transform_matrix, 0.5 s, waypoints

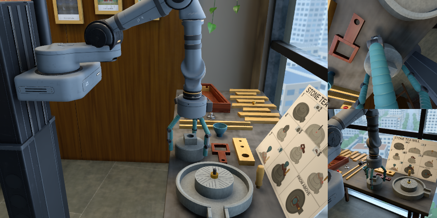R 507 12 26, -1 0 -100, -23 -97 0, 128. Base. Camera 480 -914 545, -7 93 -37, 100 7 0
matrix: 0.974 -0.228 -0.007 0.507 -0.228 -0.974 0.001 0.012 -0.007 0.001 -1.000 0.026; gripper: 0.128
base: 0.000 0.000 0.000

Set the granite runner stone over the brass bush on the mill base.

gripper: 0.097
